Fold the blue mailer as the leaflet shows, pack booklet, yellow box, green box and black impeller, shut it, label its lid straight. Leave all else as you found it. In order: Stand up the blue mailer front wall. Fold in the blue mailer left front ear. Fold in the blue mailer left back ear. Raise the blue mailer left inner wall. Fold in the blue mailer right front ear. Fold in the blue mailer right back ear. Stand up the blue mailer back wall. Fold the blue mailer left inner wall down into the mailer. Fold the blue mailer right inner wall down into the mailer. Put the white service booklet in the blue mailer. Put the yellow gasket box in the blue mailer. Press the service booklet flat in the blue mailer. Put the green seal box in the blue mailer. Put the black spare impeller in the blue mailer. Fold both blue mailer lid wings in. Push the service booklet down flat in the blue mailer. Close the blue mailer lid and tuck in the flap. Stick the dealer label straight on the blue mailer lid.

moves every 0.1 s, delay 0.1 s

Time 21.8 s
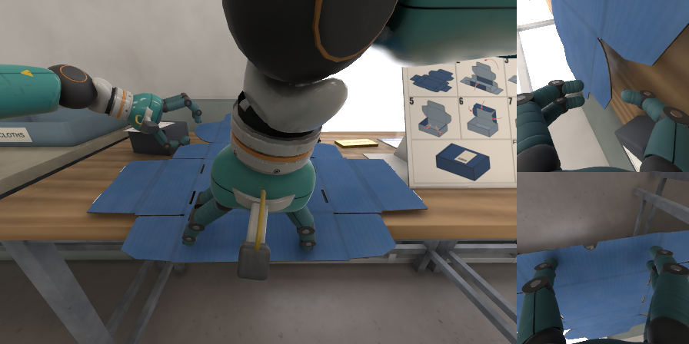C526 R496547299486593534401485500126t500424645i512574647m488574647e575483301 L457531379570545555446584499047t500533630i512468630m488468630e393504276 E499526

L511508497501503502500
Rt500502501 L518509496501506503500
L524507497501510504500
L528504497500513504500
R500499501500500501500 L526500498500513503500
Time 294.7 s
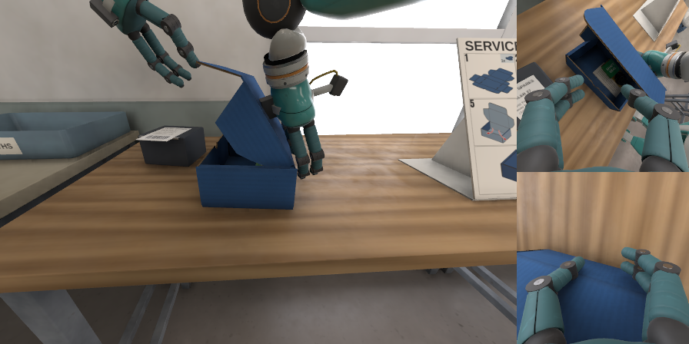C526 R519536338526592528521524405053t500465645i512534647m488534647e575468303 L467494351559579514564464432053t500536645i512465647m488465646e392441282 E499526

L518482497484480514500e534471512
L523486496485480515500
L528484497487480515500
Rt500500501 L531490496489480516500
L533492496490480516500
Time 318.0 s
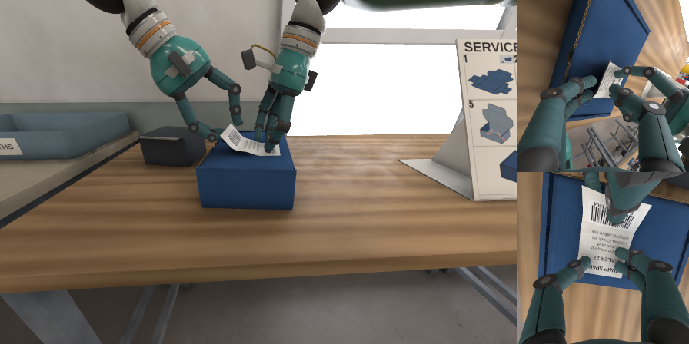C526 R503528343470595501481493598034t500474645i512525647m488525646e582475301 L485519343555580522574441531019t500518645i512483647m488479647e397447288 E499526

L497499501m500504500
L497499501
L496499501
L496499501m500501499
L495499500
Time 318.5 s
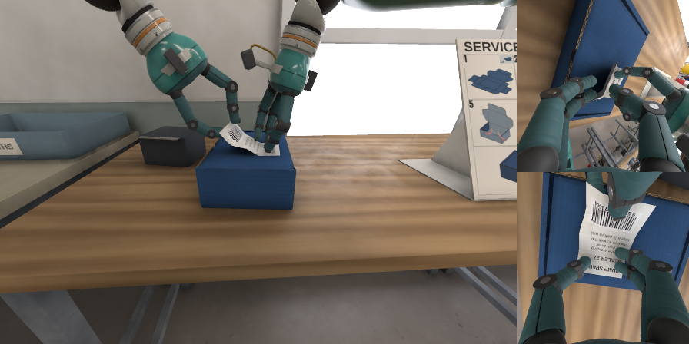C526 R502528343470595501481493598034t500474645i512525647m488525646e582475301 L484519343556580522574440530017t500518645i512483647m488484647e396447287 E499526

L494498500
R501510500 L494498501
Rt500497502 L494498501
L494498501m500499499
L494498501
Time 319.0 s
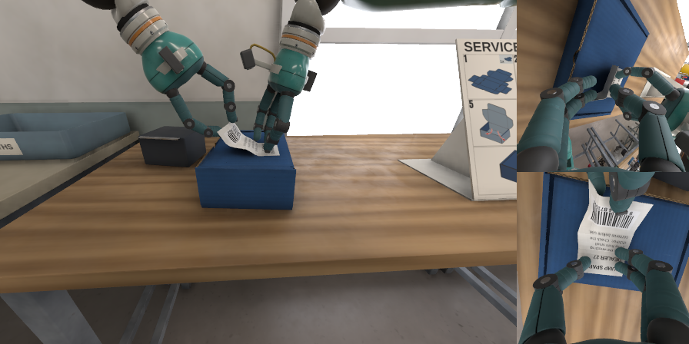C526 R502528343469595501482493598032t500476645i512525647m488525646e582475300 L482518343556580522574440530017t500518645i512483647m488484646e395447286 E499526

Rt500494502 Lm500499500
hold
Rt500493502 L500500501
hold
Rt500492502
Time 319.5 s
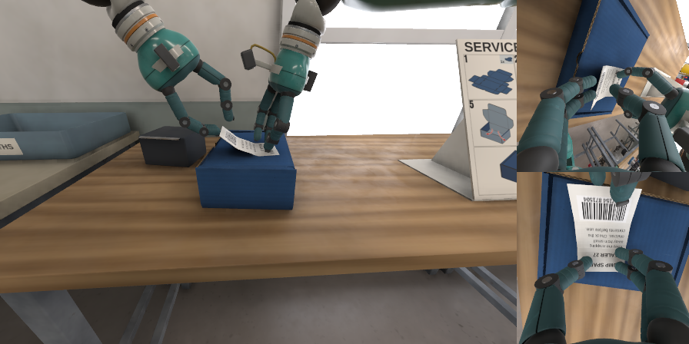C526 R502528343469595501482493598032t500476645i512525647m488525646e582475301 L481518343555580522574441531018t500518645i512483647m488483646e394447286 E499526

hold
Rt500491502
Rm500501501
Rt500491502
Rt500491502m500501501 L501501501
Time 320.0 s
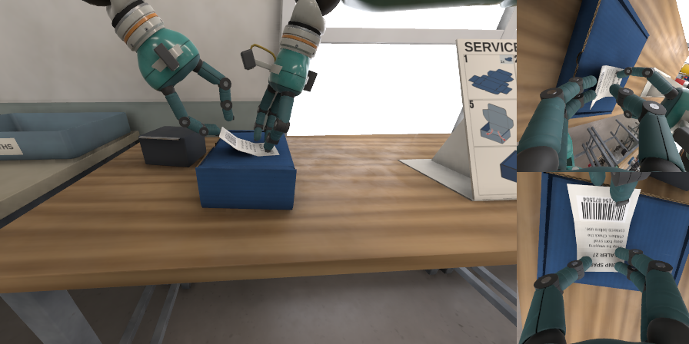C526 R502528343469595501482493598032t500475645i512525647m488525647e582475300 L481518343555580522574441531018t500518645i512483647m488483646e394447286 E499526

Rt500490502
hold
hold
Rm500502501 L501500501500500498500
L502498501501500496500
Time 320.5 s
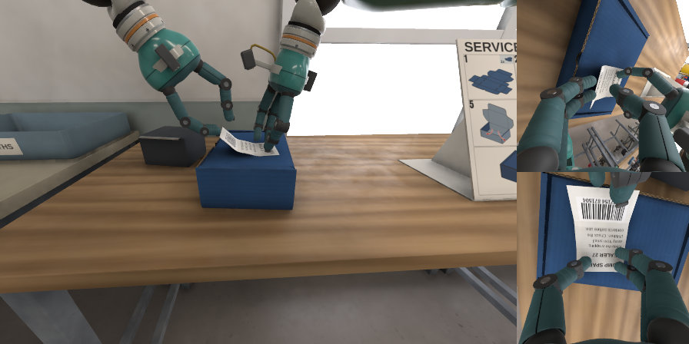C526 R502528344469595502482493598033t500475645i512525647m488524647e582475300 L482518343556580522574440530018t500518645i512483647m488483646e394447286 E499526

Rt500490503 L503497501501500494500
Rm500503501 L505496501501500492500
R502510498500502499500t500489503 L504496502500500492500
R502510499500504499500 L503497501500500494500
R501510499500506499500
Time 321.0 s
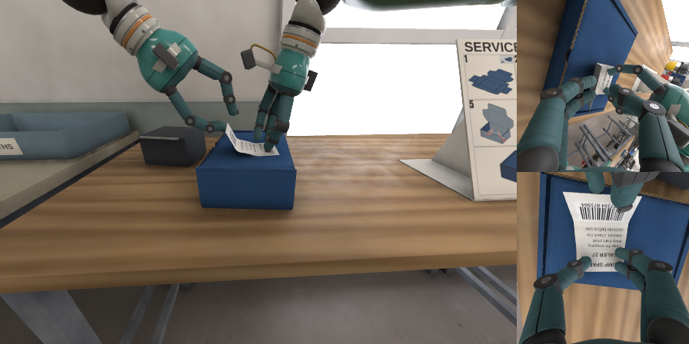C526 R503528344470595503485492599033t500474645i512525647m488525647e582475300 L484515344566572523566431530018t500518645i512483647m488483646e391452284 E499526

R501510498500507499500t500489502m500502500
R501510498500508499500
R500510498500509499500t500490502
R499510498500509500500
R499510498500508500500m500499500
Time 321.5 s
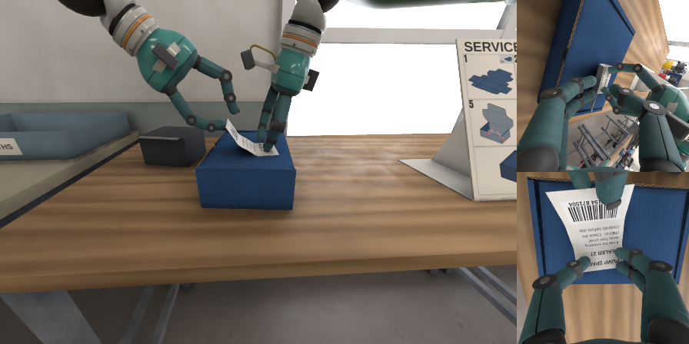C526 R503528344471595507499493600036t500473645i512525647m488527647e583474300 L484515344566572523565430530018t500518645i512483647m488483646e391452284 E499526

R499510498500506500500t500492502
R499510498500504500500t500496501
Rt500504500i500497499m500496499
Rt500508498i500494498m500493498
Rt500510498i500493498m500492498
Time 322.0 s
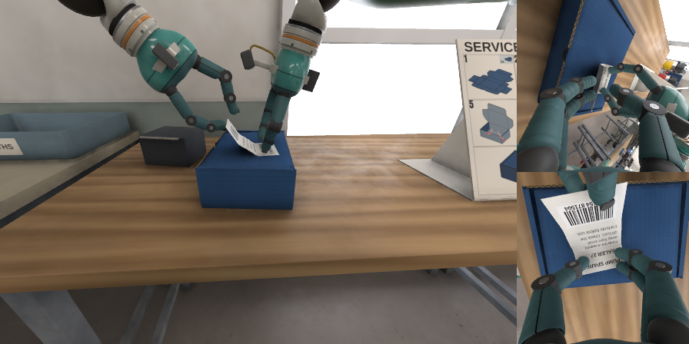C526 R503528343471595508505493600034t500473645i512523646m488526646e584475300 L484515344566572523565430530018t500518645i512483647m488483646e391452284 E499526

hold
Rt500504500i500499500
Rt500500501i500502501m500498501
Rt500497501i500504501m500499501
Rm500500501 L500502501500502500500
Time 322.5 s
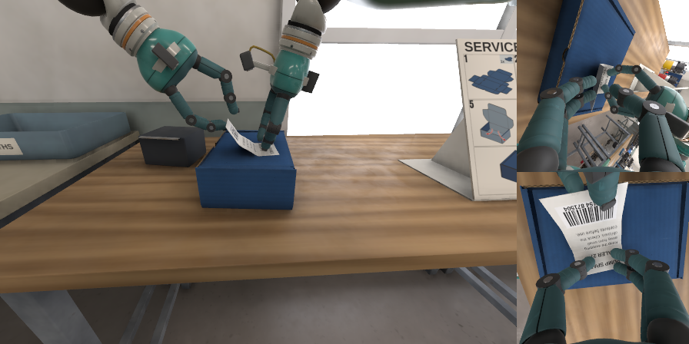C526 R503528344471595509506492600024t500480644i512520646m488523645e584475300 L484515344566572523565430530018t500518645i512483647m488483646e391452284 E499526

Rt500496501 L501503501501505500500
Ri500502500m500501501 L502505500501509500500
Rt500495502i500502501 L502506500502512500500
L502506500502514499500
L501506500502513499500
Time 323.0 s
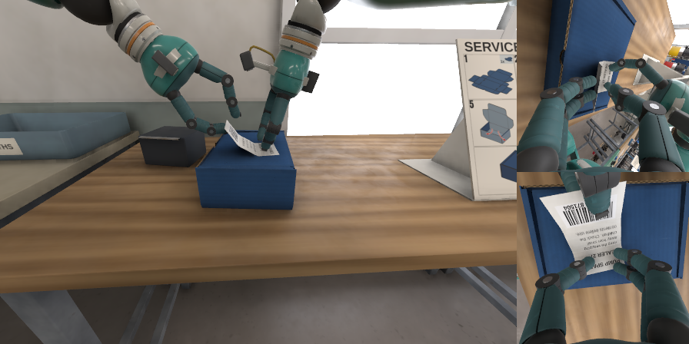C526 R503528344471595510506492599026t500480644i512524646m488523645e584475300 L485517343569571513569430515018t500518645i512483647m488483646e392459286 E499526

L501505500502510500500
Rm500502502 L501504501501507500500
hold
L500501500500501500500
hold
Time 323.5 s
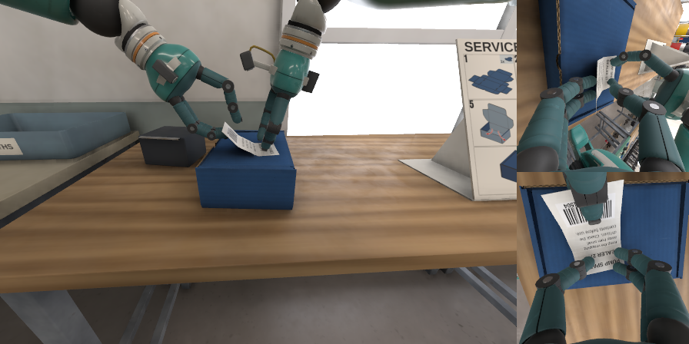C526 R503528344471595510506492599027t500479644i512524647m488522645e584475300 L485519343571571506570429506018t500518645i512483647m488483646e393462287 E499526

hold
hold
L500501501t500496500i500504500m500504500
L499502500t500498499i500502499m500502499
L498503499t500493497i500506498m500505498
L498503499t500496500i500505500m500504500
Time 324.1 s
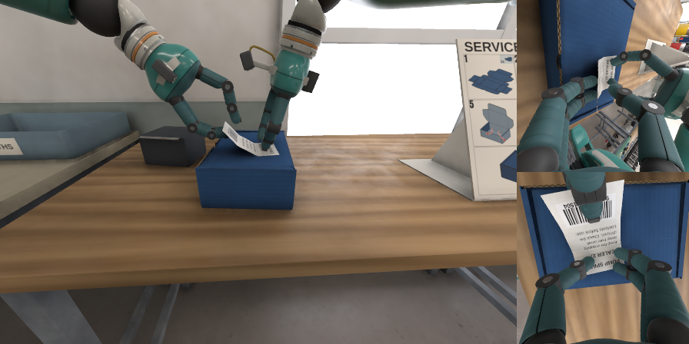C526 R503528344471595510506492599026t500479644i512524647m488522645e584475300 L485519343571571506570429506013t500516645i512485646m488485646e392462287 E499526

L498503500t500498501i500503501
L498503500t500499502i500502501
L498502500t500497501i500504501m500504501
L499501500t500496500i500505500m500504500
L499501500t500495500i500505500m500505500
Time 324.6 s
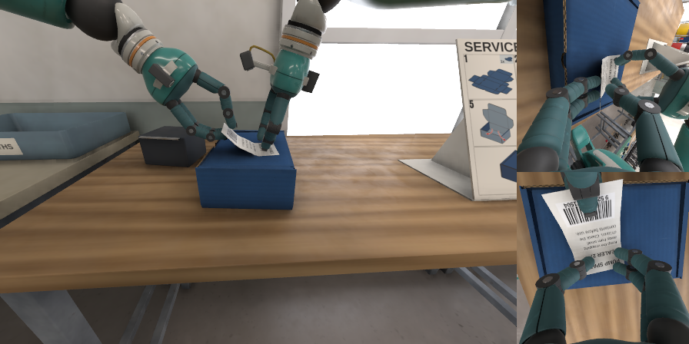C526 R503528344471595510506492599026t500479644i512524647m488522645e584475300 L484520342571571506570429506003t500511645i512490647m488490647e392463286 E499526

Lt500495500i500505500m500505500
Lt500496498i500504498m500503498
Lt500491495i500509496m500507497
Lt500485491i500513493m500511494
hold
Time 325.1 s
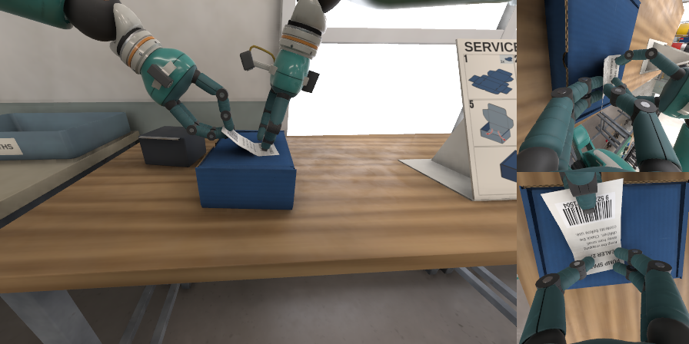C526 R503528344471595510506492599027t500479644i512524647m488522645e584475300 L483520342571571506570429506000t500507645i512494647m488494646e392463286 E499526

Lt500485492i500513494m500511495
hold
R501506498
R501504499
R500499503499499499500
R500495508499497499500
R498493518499493500500
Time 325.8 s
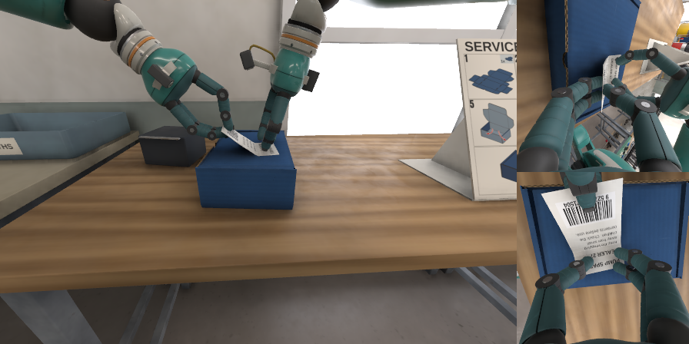C526 R503528345472596508504492600031t500476645i512524647m488524647e582474300 L484520342570571506570429506000t500507644i512494646m488494646e392463286 E499526

R497494526500489500500t500498500i500501500m500501500
R497498530500487499500 L500501500
R498500521500492499500
hold
hold
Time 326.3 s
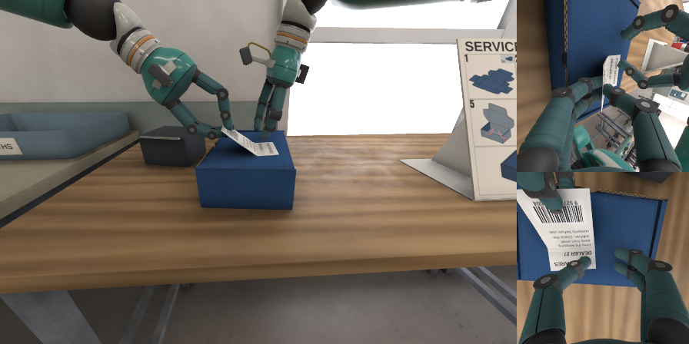C526 R502526356472596503489494599034t500474645i512525647m488525647e573473303 L484520342570571506570429506000t500507644i512494646m488494646e392463286 E499526

R499502512500496501500 L500500500
R496505522500492501500
R496508517500494500500
R498508507
R500505502
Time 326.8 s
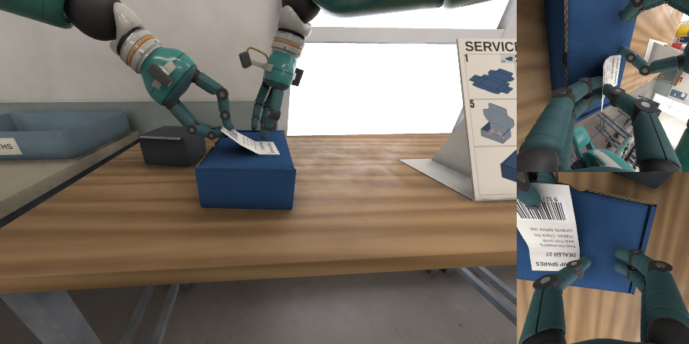C526 R501528362471596501481494598034t500474645i512525647m488525647e565474304 L483520342571571506570429506000t500507644i512495646m488494646e392463286 E499526

R501503500
hold
hold
hold
R501501500 L502499501500501501500
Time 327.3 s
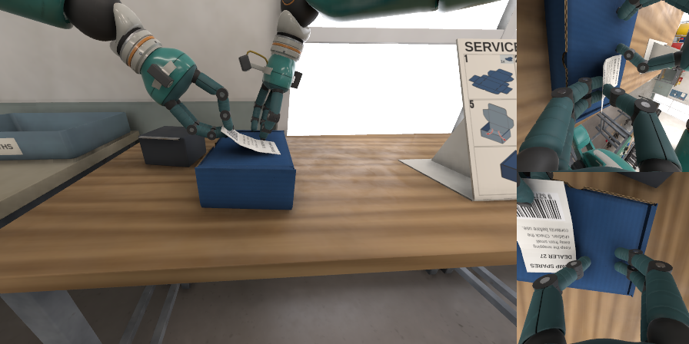C526 R500528362471596501481493598034t500474645i512525647m488525647e565474304 L483520342570571506570429506000t500507644i512495646m488494646e392463286 E499526

R501499500 L503498503500503502500
R501496500t500501501 L504497505500506503500
R501492500 L505496506500507503500
R501490500 L505496506500507503500
R501491498 L504497504500506503500
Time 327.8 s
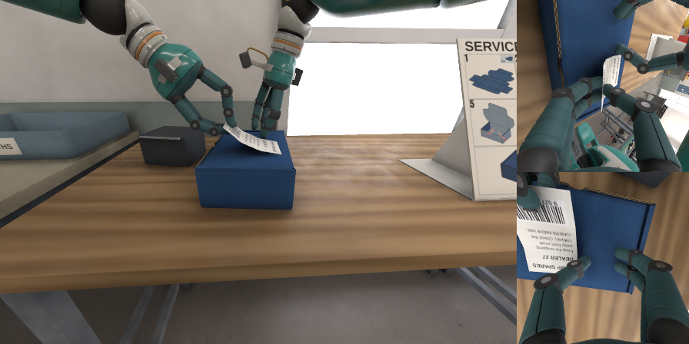C526 R501526362471596501481493598033t500474646i512525647m488525647e565472304 L485519344568574500574432500000t500507644i512495646m488494646e397462290 E499526

R502493491t500499499 L502500503
R503495482 L499504502
R505497472 L498508500
R506499465e532501494 L498509499500501500500
R505502467e528501493 L498508500
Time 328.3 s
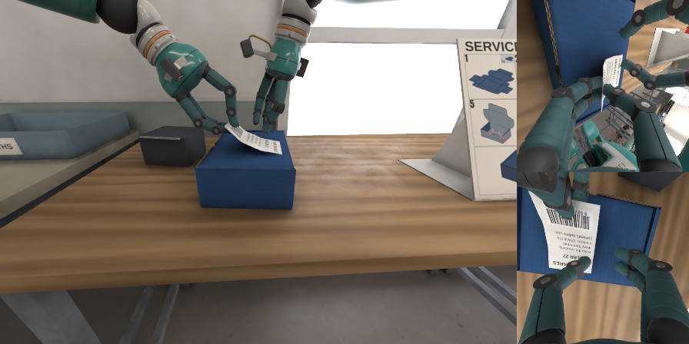C526 R503523353471596501481493598034t500474645i512525647m488525647e577472302 L485520345566575497575434497000t500507644i512495646m488494646e399464291 E499526

R503504473 L499505500
R501508483 L499503500
R499510492
R499509498
R499507499
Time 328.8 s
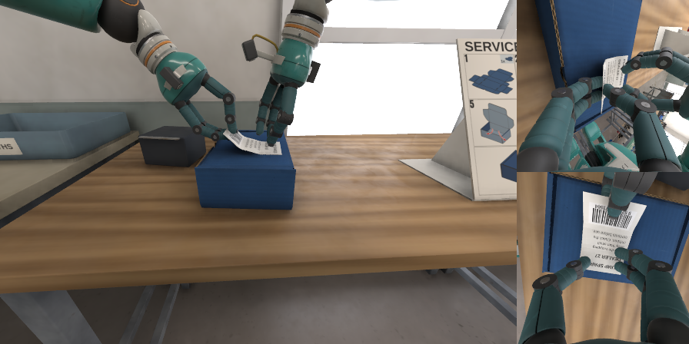C526 R503526343471596501481493598034t500473645i512525647m488525647e582475300 L485522345566575497575434496000t500507644i512495646m488494646e399465291 E499526

hold
hold
hold
hold
hold
hold
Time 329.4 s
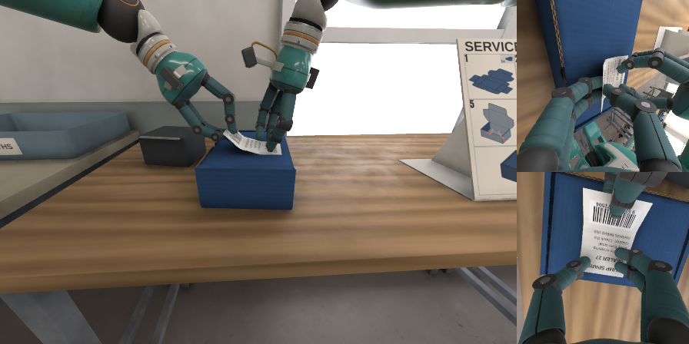C526 R503527343471596501481493598034t500473645i512525647m488525647e582475300 L485522345566575497575434496000t500507644i512495646m488494646e399465291 E499526

L499500499
hold
hold
hold
R500502500
R500505500
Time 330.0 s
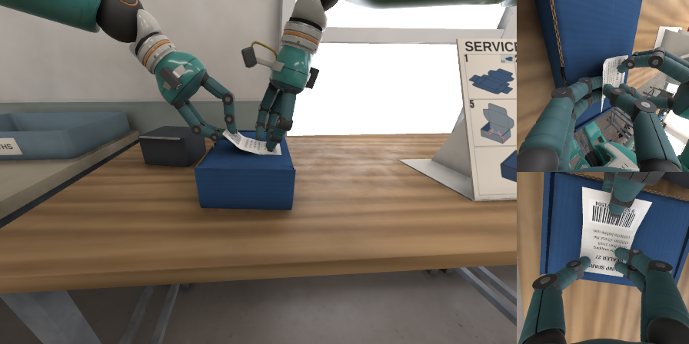C526 R503527343471596501481493598034t500473645i512525647m488525647e582475300 L485522345566575497575434496000t500507644i512495646m488494646e398465291 E499526

R500507500
R500508500
R500509500t500501501
R500510500
R500511500
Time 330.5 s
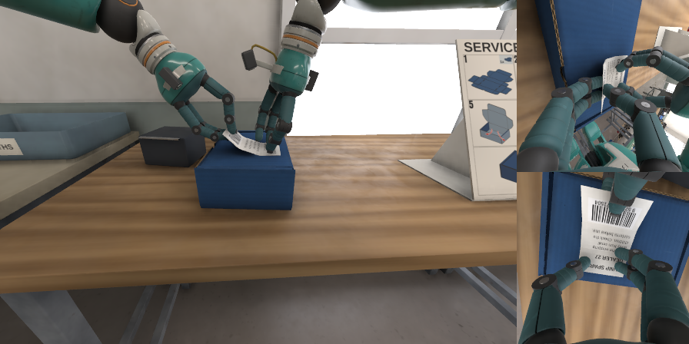C526 R503528343471596501481493598034t500474645i512525647m488525646e582476300 L485522345566575497575434496000t500507644i512495646m488494646e399465291 E499526

hold
hold
hold
hold
hold
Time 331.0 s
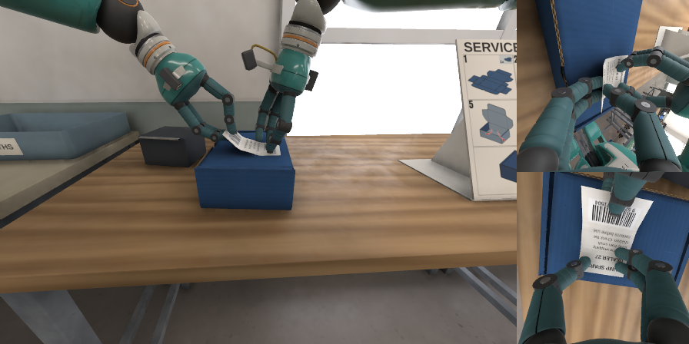C526 R503528343471596501481493598034t500474645i512525647m488525646e582476300 L485523345566575497575434496000t500507644i512495646m488494646e399465291 E499526

Lt500493497i500507497m500505498
Lt500501500i500501500m500501500
Lt500502500i500499500m500498500
R500512501499500500500 L501500501t500503500i500497500m500497500
Rt500500502 L501499501t500503500i500496500m500495500
L501499501t500507500i500491499m500491500
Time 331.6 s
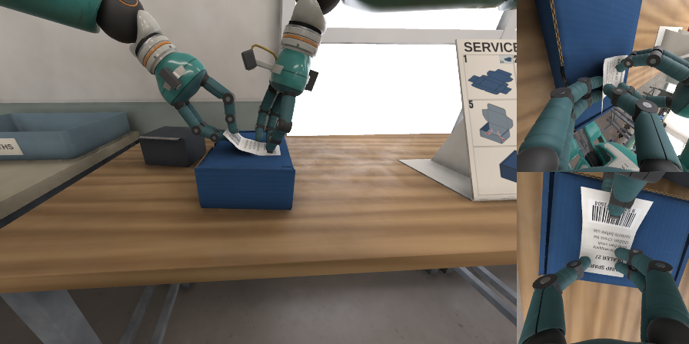C526 R503528343470596500481494598034t500473645i512525647m488525646e581476301 L485522345566575497575434496000t500509645i512492647m488493646e399465291 E499526

R500512500499501500500t500501501m500501501 L502498501i500491500m500490501
L503498501i500494500m500491501
L503498501t500503501m500493501
R500512500499500500500 L502498501
L501498501i500501500
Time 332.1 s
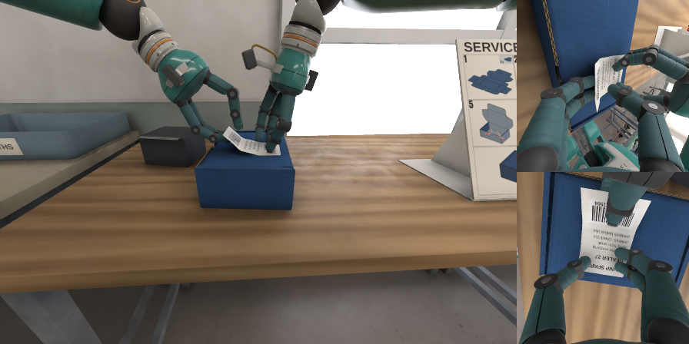C526 R503528343470595499481495598034t500474646i512525647m488525646e581476301 L486521345566575497575434496016t500516645i512483647m488482646e399464292 E499526

Li500502500
R500512500499500499500 Lm500502500
Rt500501500 L500500501m500503500
hold
R501512500499501500500m500502502 Lm500502500
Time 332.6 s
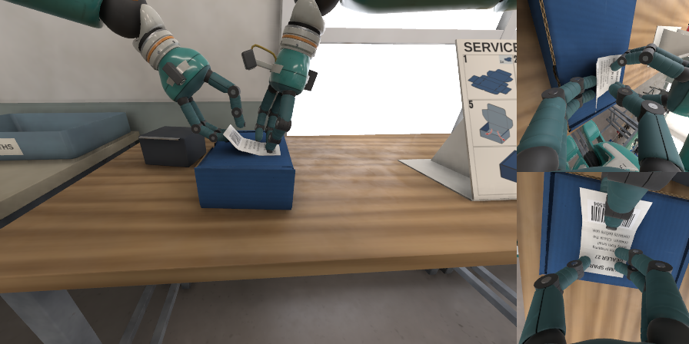C526 R503528343471596498481496598034t500473646i512525647m488524646e581476301 L486521345566575497575434496016t500517646i512484647m488482647e399464292 E499526

hold
Lm500501500
hold
hold
Rt500502500m500503503 L500501502
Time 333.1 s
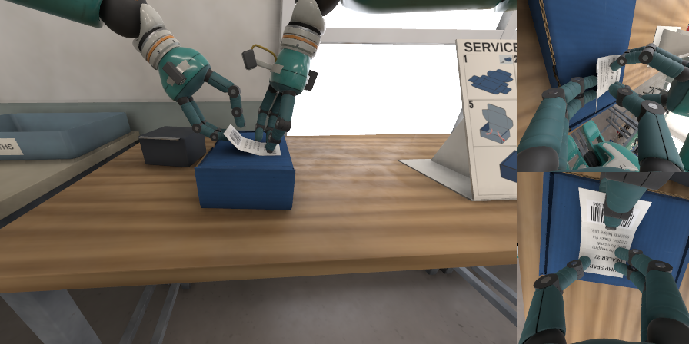C526 R503528343470595498481496598034t500473646i512525647m488524646e581476301 L486521345566575497575434496016t500517646i512485647m488484647e399464292 E499526

Rt500502499
hold
Rm500504503 Li500499500
Rm500505503
Rm500506503
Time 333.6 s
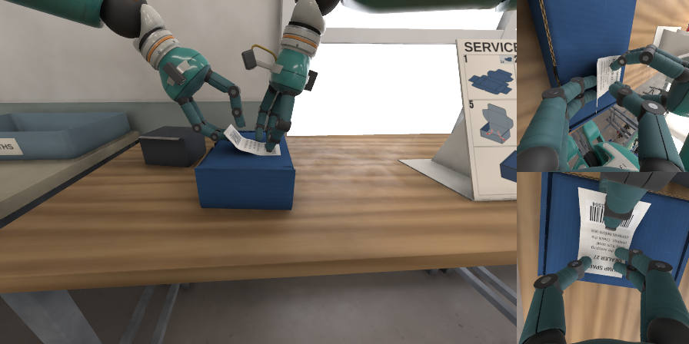C526 R503528344470595499481495598031t500475645i512525647m488523646e581476301 L486521345566575497575434496016t500517646i512484647m488484647e400464292 E499526

Rt500499500
Rm500507503
hold
R501511498498500499500m500508503 L499500502
Rt500499501
R501511499498500500500m500508503 L498500501
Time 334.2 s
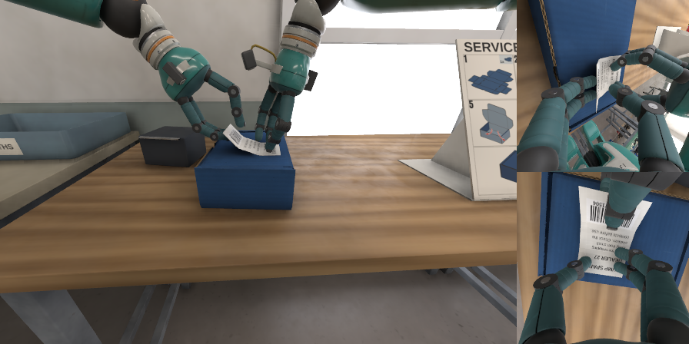C526 R503528343471596500482494598032t500475645i512525647m488524646e581476301 L486521345566575497575434496016t500517646i512484647m488484647e399464292 E499526

Rt500498501m500508503 L498500501
Rm500509503 L498500501
L498500501
Rt500497501 L498500501
L498500501
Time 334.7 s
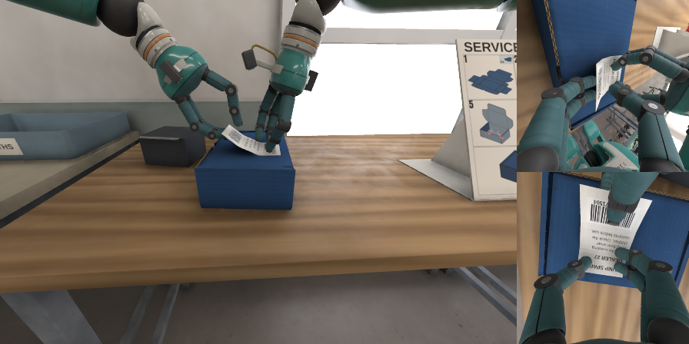C526 R503528343470595500482494598032t500475645i512525647m488524646e581476301 L485520345566575497575434496016t500517646i512484647m488484647e399464291 E499526

Rm500510503 L498500501
Rt500496501 L498500501
L499500501
Rm500511503 L499500501
L499500501
